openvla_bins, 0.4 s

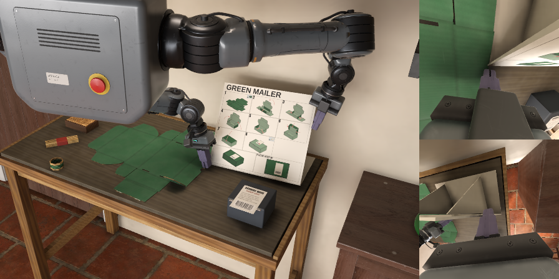R 351 -48 1448, -22 77 60, 86 44 -25, 0. L -10 86 1576, 23 88 42, 82 6 -57, 2. Base. Camera 927, 2 -85 -52

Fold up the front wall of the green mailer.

128 128 128 128 128 128 0 128 130 130 128 128 128 14 128 128 128
